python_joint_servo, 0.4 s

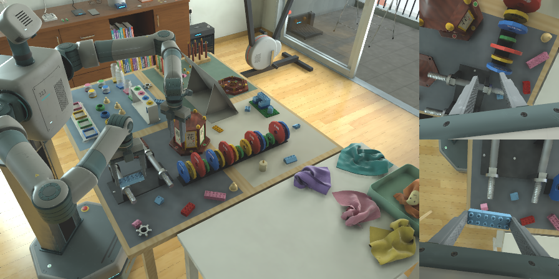R joints 81 39 -81 125 -94 97 -46, 484 -156 1026, 0 0 -100, 75 66 -1, 95. L joints 93 33 -97 105 90 -84 -40, 588 134 1018, 0 0 -100, 93 -38 0, 48. Torso joints 785. Base. Camera 995 -1037 2024, -17 75 -64, 98 21 0
right.servo_j([1.418, 0.685, -1.419, 2.183, -1.637, 1.686, -0.802])
right.gripper.move(0.095)
left.servo_j([1.617, 0.570, -1.692, 1.832, 1.577, -1.464, -0.697])
left.gripper.move(0.048)
torso.move(0.785)
base.move(0.000, 0.000, 0.000)

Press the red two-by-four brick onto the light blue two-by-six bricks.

right.servo_j([1.417, 0.686, -1.420, 2.181, -1.637, 1.686, -0.803])
right.gripper.move(0.085)
left.servo_j([1.576, 0.457, -1.697, 1.717, 1.551, -1.445, -0.695])
